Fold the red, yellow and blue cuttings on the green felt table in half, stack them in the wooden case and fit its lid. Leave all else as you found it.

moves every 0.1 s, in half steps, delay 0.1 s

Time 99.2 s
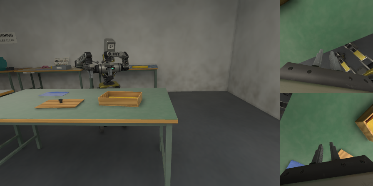C516 R372563624507599493568490428022e324533686 L412564663507599493432510573023e449517726

B461502464
R504502499 B475501476
B490500489
R505504497 L505502497 B502500493
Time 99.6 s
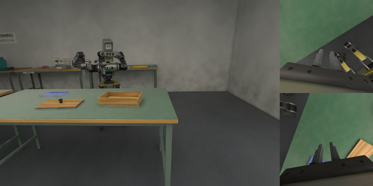C516 R353563641507599492561490422022e313533702 L397563676507599492439510579023e441517733

R503502497 L505502497 B511500486
R500500498 B518500473
R496500499 L496502499 B525499461
R496502499 L496502499 B532498450
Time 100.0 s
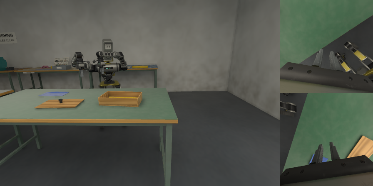C516 R348563639506599492558490419022e311533702 L393563671506599492442510581023e440517728

B538498441
R498502500 B542498434
B545497429
L498500500 B548496424
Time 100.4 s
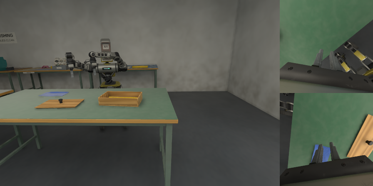C516 R324564632504600491543490410022e298533701 L374564657504600491457510590023e430517704

R498500500 B550496422
B551496421
B550497423
B547497427
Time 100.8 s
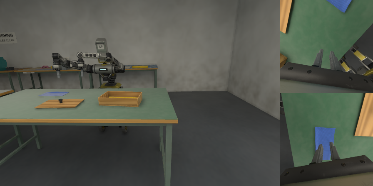C516 R291564630502600490521490403022e282533703 L345564642502600490479510597023e410518676

R500500502 B543497432
B539497438
R500500500 B534498447
L502498500 B528499457
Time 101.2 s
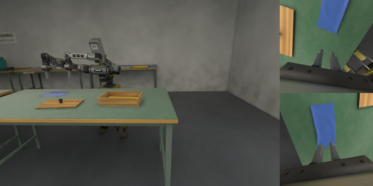C516 R261564635500599490501490401022e268533708 L317564635500600490499510600023e388518655

B521500468
R502498500 L502498500 B513500479
R502498499 L502500499 B506500491
hold
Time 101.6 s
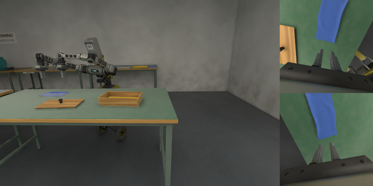C516 R247564639499600490490490401022e261533711 L303564634499600490510510599023e375517646

R502500499
hold
hold
hold
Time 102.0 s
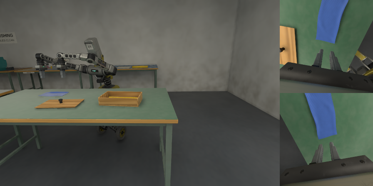C516 R248564639499600490490490401022e261533711 L303564634499599490510510599023e375517646

R500536510504500499513 L498536510504500499513
R497572522506502499500 L495572519506500499500
R494590527508502500500 L493590523506502499500
R496586526506500499500 L494586523508502500500
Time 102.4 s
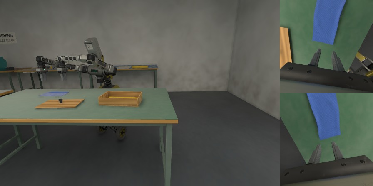C516 R247574642499600493489493401035e259536713 L303574636500600493510507599036e375520644

R498586526507500497500 L494586523508500500500
R496586526509502498500 L495586521508500500500
R495580519506502499500 L496580518
R497572512504500501500 L497572512504500499500
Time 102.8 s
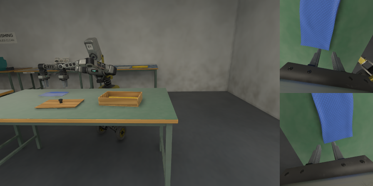C516 R246592647500600499489499401035e255545719 L301592641500600499511501599036e373527640

R498558508502500500500 L498558508
R499546504 L499546504
R500532502 L500532502
R500524500 L500524500
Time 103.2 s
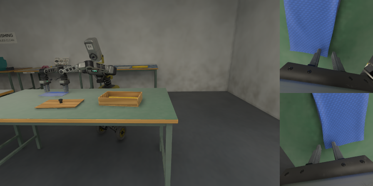C516 R246604649500600500489500401035e254550720 L301604642501600500511500599036e372534638

hold
R500506498 L500506498
R501506494 L499506494
R500506490 L498506489
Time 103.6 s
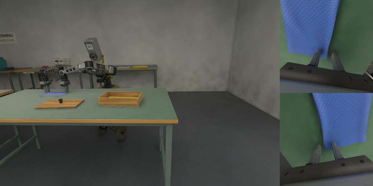C516 R246606648500600500488500401035e253551720 L301606642500600500511500599035e371535638

R499506487 L497506485
R499506487 L499506485
R498506489 L500506490
L500506492
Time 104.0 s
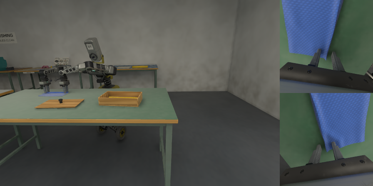C516 R246606646500600500488500401035e254551718 L301606641500600500511500599035e371536638

hold
hold
R500506498500500498465 L499506496500500500465
R499506496 L499506494
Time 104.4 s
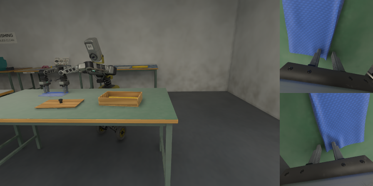C516 R246606646500600500488500401035e254551718 L301606640500600500511500599035e371536638

L499506494
R500506498502500500500 L501506496
R499506496 L499506494
R499506496
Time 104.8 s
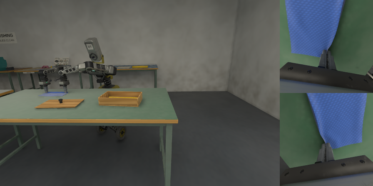C516 R246606646500600500488500401003e254551717 L301605640500600500511500599003e371536638

L499506494
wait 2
R497468479490498500500 L500468475489502502500e504472507
R495430460479498501500 L496430454479502503500
R495408450472500504500 L496408448472500504500
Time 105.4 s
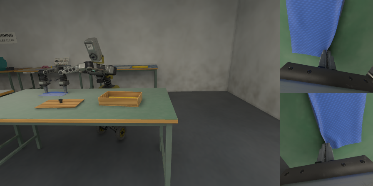C516 R245601642500600495489495401002e255549716 L300601636499600495512505599003e372531639

R496410446470500503500e507464496 L496410448470500503500
R494412445470500503500 L494412447470500503500
R493408449470500505500 L493410449470500503500
R496406458472500504500 L494408457472500504500
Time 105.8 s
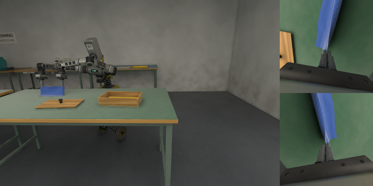C516 R245584633498597477489477403002e256543715 L300584626497597477511523597003e373524643

R498408465477500503500 L499408463475500502500
R510420467479506503500 L506418458479504503500
R526436469481512504500 L514434448483512504500
R546458470486520505500 L528458433486522505500
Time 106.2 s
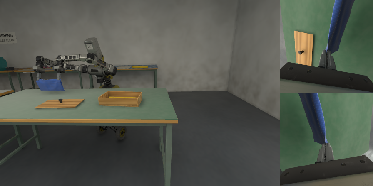C516 R245565624495591460488460409002e258538714 L299565617494591459512541590003e374517647

R560474471488528505500 L539476423489528504500
R571486469490532506500 L544484416491532504500
R572488472491534504500 L544486416491534504500e574494456
R572488472491534502500 L544488416491534504500e573500460
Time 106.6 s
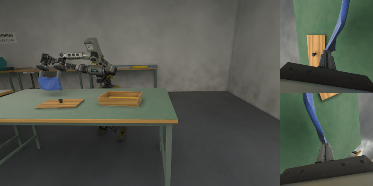C516 R257558618483587454474451417002e261533712 L307558601483587454527549583003e387513639

R570488471491534504500 L544488416491532504500
R572486472491532504500 L544490416491532504500
R572488472491532504500 L544488416490534506500
R572486472491534504500 L544486416490534506500
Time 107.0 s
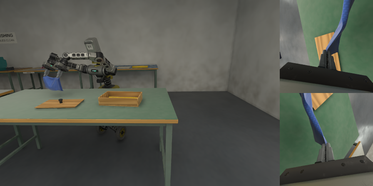C516 R272555612469583454456445429002e268528704 L316555583469583454545556570003e402515630

R568488475491532504500 L543488422491530504500
R542492485493520503500 L528494451495518503500
R514498495
hold
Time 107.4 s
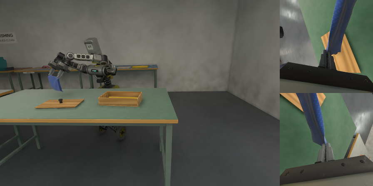C516 R286553607457579457445439443002e278524695 L325553568457579457555561557003e412521624

hold
hold
hold
hold
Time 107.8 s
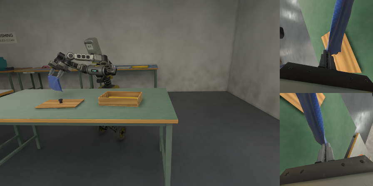C516 R286553607458579457444439443002e278524694 L325553568457579457556561557003e412521624

hold
B498500497
B495500489
B490500477
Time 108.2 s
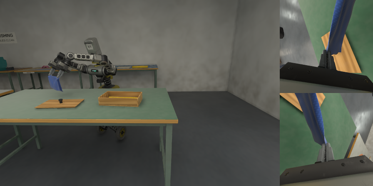C516 R285553607457579457444439443002e278524695 L324553568457579457556561556003e412521625

R498500501 L498498501 B485500465
R497500503 B480501454
L498500501498502500500 B476501444
R500498502500502500500 B473502436
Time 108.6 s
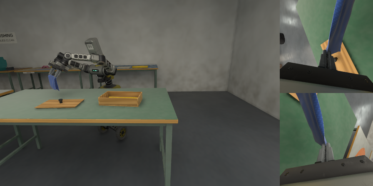C516 R277553622454579461439439449002e278524710 L312553579453579462561561551003e404521627

L498500501 B470502430
L500498502500500500500 B468502426
B467502423
R500500502 B467503421
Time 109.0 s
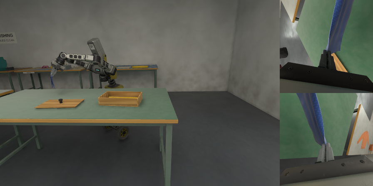C516 R265553656446580472430439463002e284524741 L290553607446579472570561536003e390521634

L500500500 B467503422
B468502425
B470502429
B473502435
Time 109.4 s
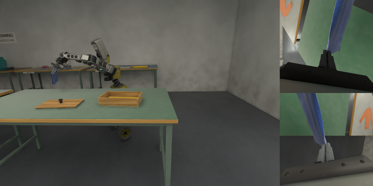C516 R260553696441579485423439480002e298524774 L273553642441579485577561519003e377521646

R500500498 B476501443
L501500496 B480501452
R500500498 B484501462
L501502496 B489500474
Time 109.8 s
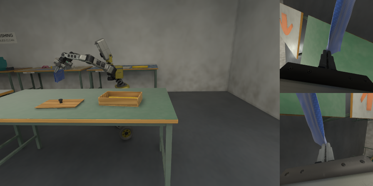C516 R262553726439579495421439494002e314524796 L266553671439579496579561505003e369521656

B494500486
R499500498 L501502496 B496500498
B491500511
B481499526
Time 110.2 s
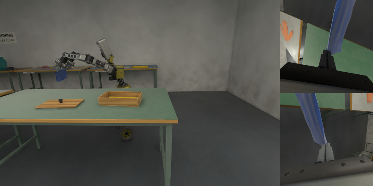C516 R264553734439580498420439498002e319524802 L265553679439579499579561501003e367521659

R504498499 B470499539
L504496499500498500500 B461498551
R503498497500498500500 B453498561
L502498499 B447497568
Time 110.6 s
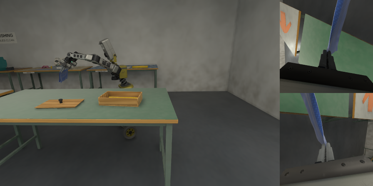C516 R278553721440580492421439490002e326524795 L285553666440579492579561511003e389521658

B444496573
B443496575
B444496574
R500500500 B447496570
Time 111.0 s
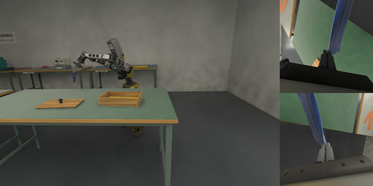C516 R315553700444580477426440470002e346524782 L335553649443579478574561529003e443521667

B452497564
B459498554
R498502500 B468499543
R498502501500500500500 B478499530
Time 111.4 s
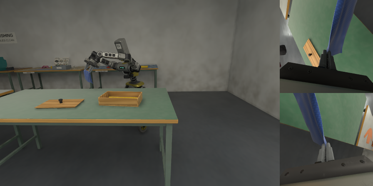C516 R343553691448580468432439459002e357524778 L371553644448579469568561541003e469521677

R496502501 L496502501 B488499517
R496502501 B498500508
R496502501 L496502501 B508500510
B517501521
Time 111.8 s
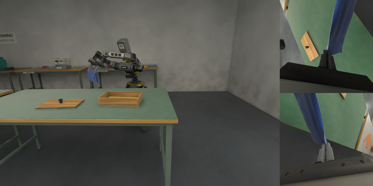C516 R352553689450579465435439455002e361524776 L384553644450579465565561545003e480521683

R501502496 L501502496 B525501534
B532501545
B539502554
L500500498 B545503562
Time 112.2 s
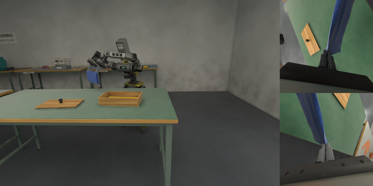C516 R356553671454580461439439449002e357524759 L392553629453579461561561551003e483521677

B550503569
R502500499 B554503574
B556504577
R502500499 B557505579
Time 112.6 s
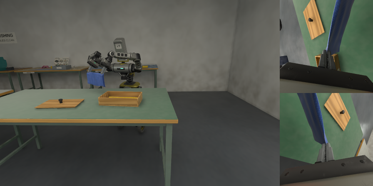C516 R370553634463580452451439438002e354524720 L413553599462579452549561562003e494521665

B557505579
L502500500 B555504577
B552503573
B548503567
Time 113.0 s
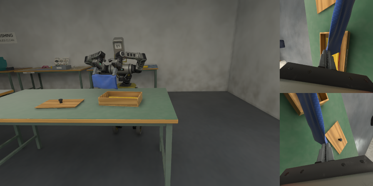C516 R400553591476580445469440427002e363524665 L450553569476579444532561573003e513521653

B544503560
B538502551
R498498501 B530501541
L498498501 B522500531
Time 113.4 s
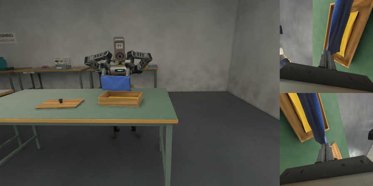C516 R422553570485580441480440423002e372524642 L476553556485579441520561577003e522521649

R498498501 L496498501 B513500520
R498500501 B505500508
hold
L498498501
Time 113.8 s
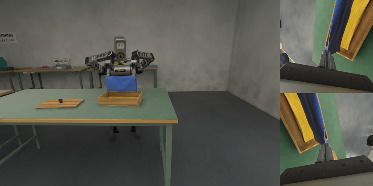C516 R432553563489580440485439422002e377524631 L486553552489579440515561578003e526521648

hold
hold
hold
hold
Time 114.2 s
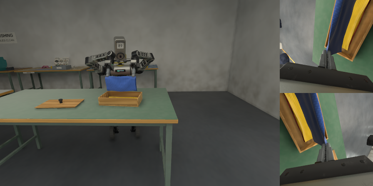C516 R431553563489580440485439422002e377524631 L486553552489579440515561578003e526521648

hold
hold
hold
hold
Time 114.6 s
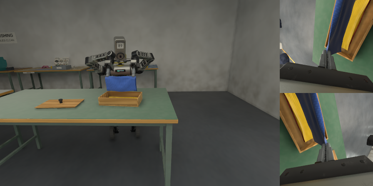C516 R431553563489580440485439422002e377524631 L486553552489579440515561578003e526521647

hold
hold
hold
hold
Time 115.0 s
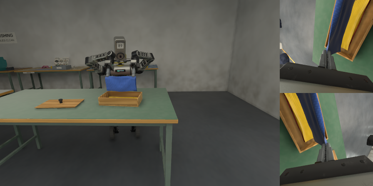C516 R431553563489580440485439422002e377524631 L486553552489579440515561578003e526521647

hold
hold
hold
hold
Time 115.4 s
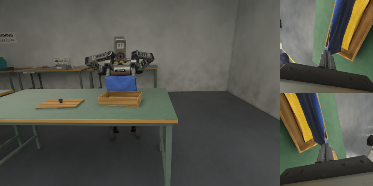C516 R431553563489580440485439422002e377524631 L486553552489579440515561578003e526521647

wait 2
R498508481489500502500 L498508481489500502500
R495516462478500505500 L497518462479500503500
R494522455474500506500 L494524455474500506500
R494520455474500504500 L494522455474500506500
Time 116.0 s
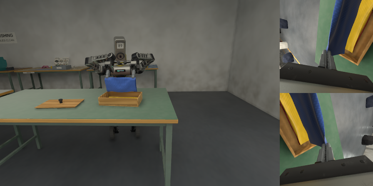C516 R431555558487573433487432428002e376526631 L485555547488573433514568572003e527522647

R495524454474500504500 L495522454474500506500
R493530451474500504500 L493528453474500504500
R491536451474500504500 L493536451474500504500
R490542455478500505500 L492542455478500505500
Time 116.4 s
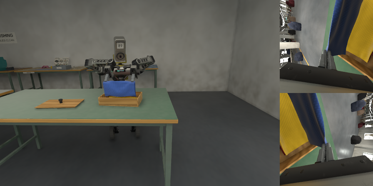C516 R430561547485559420489419442002e376530629 L484561537485559420511581558003e527527644

R494548474493500503500 L494548474493500503500
R500548498509500498500 L499548498509500498500
R504546517517500496500 L504546517517500496500
R506546528524500495500 L506546528524500495500
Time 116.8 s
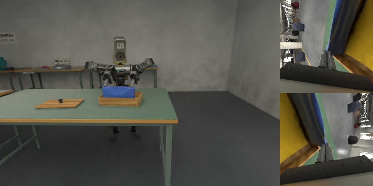C516 R429572544485559420489419442002e376536627 L483572534485559420511581558003e525534641

R506546534526500496500 L508544535526500494500
R508542537526500494500 L507542539528500494500
R507540539528500494500 L507542539528500496500
R505540538528500494500 L508542537528500496500
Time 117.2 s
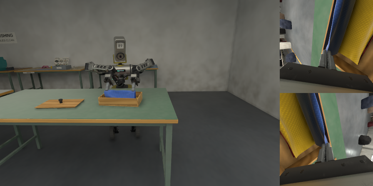C516 R430581551487572431486430430002e376538626 L484580541487572432513569571003e526534641

R508540537526500496500 L508540537526500494500
R507540539526500496500 L507538539526500494500
R507538539528500494500 L507538539526500494500
R507536539526500494500 L507536539526500496500
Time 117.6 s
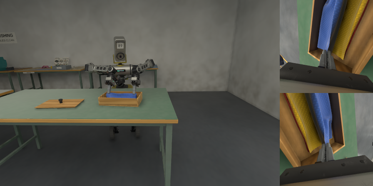C516 R432589559490584447484446417002e375541626 L486589549490584447516554583003e526536641

R507532532521500497500 L504532534523500497500e493500496
R506528528519500498500 L506528528519500496500
R505520522515500497500 L505520522513500497500
R504516517509500498500 L504516517509500498500
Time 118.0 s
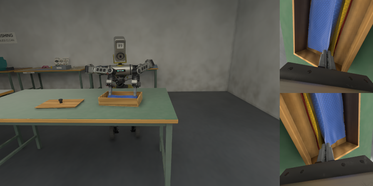C516 R433596566492592461483460410002e376543625 L487596555492592461517540590003e526536640

R502510511504500499500 L502510511506500499500
hold
L500500500
hold
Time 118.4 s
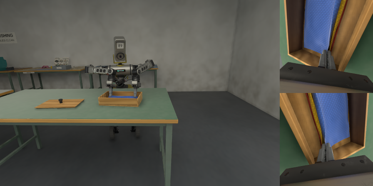C516 R433597568493593463483463409002e375545625 L488597557493593464517537591003e526537640

R500498500500500500520 L500500500500500500520
hold
R500500500
hold
